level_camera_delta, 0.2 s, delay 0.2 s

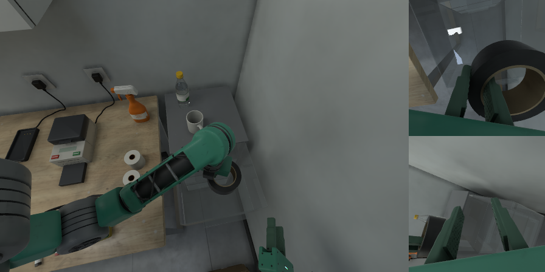R 224 581 18, 28 31 91, 61 67 -42, 45. L 21 572 173, 0 100 0, 97 0 -25, 20. Base. Head 55 60. Camera 921, 0 87 50, 100 0 0

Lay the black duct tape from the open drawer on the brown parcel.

R500500500 L500493498500500500481 B500500500
